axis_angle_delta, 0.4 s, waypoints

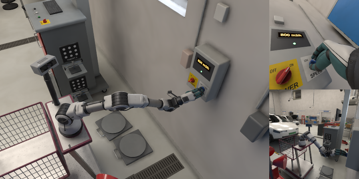R 1120 -445 1168, 99 9 9, 0 -71 71, 21, tips 15 26 124, 21 61 125, 4 63 125, -13 62 122. Camera 233 -1128 2196, 34 62 -71, 87 -49 0

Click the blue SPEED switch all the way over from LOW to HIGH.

position: 0.2 0.0 0.0; rotation: 0.96 -0.06 -0.26 2.0; gripper: 0.9; thumb: 0.1 1.2 -0.3; index: 0.0 -1.0 -0.2; middle: 0.0 -0.6 -0.1; ring: 0.0 -0.7 0.0
